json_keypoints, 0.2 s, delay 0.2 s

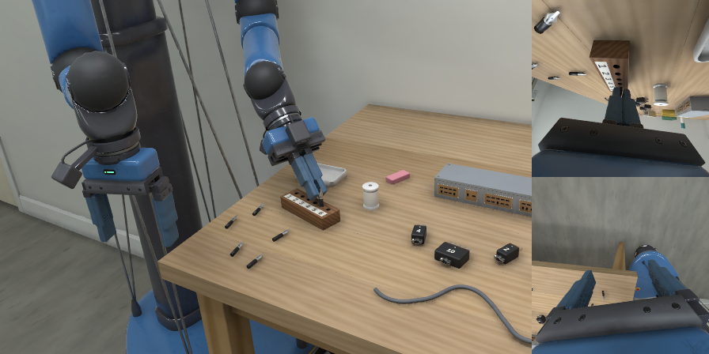R 405 -333 110, 4 -1 -100, -88 -47 -3, 94. L 449 -15 49, 68 -20 -71, 31 95 3, 5. Camera 1086 -644 539, -69 57 -45, 67 73 -12
{"right": {"points": [399.9, -331.6, 230.1, 455.0, -306.4, 111.8, 354.2, -359.7, 108.6]}, "left": {"points": [367.5, 8.5, 133.7, 452.9, -3.0, 49.3, 445.2, -26.9, 48.5]}}

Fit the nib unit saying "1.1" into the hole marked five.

{"right": {"points": [399.8, -331.4, 230.4, 454.8, -306.3, 112.1, 354.1, -359.5, 108.9]}, "left": {"points": [367.3, 8.9, 128.4, 454.5, 3.2, 44.1, 443.2, -32.1, 43.0]}}
